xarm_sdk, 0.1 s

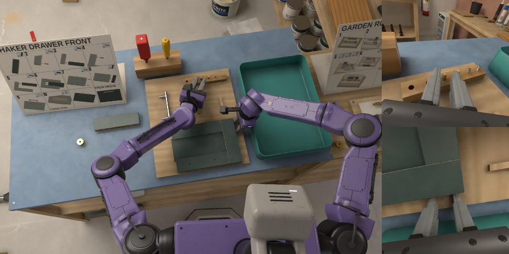R 506 -76 888, -2 11 -99, 99 13 0, 29. L 692 69 914, 89 -33 -31, -36 -93 -2, 20. Base. Camera 86 125 2066, 33 -1 -94, -4 -100 0
right.set_servo_cartesian([506.4, -75.8, 888.2, -179.9, -6.5, 97.5])
right.set_gripper_position(262)
left.set_servo_cartesian([692.3, 69.4, 914.1, -177.2, -71.6, -23.6])
left.set_gripper_position(179)
base.move(0.0, 0.0, 0.0)

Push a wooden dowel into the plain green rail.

right.set_servo_cartesian([505.9, -75.4, 888.4, -179.9, -6.5, 97.5])
left.set_servo_cartesian([705.2, 65.0, 907.8, -176.6, -72.0, -24.4])
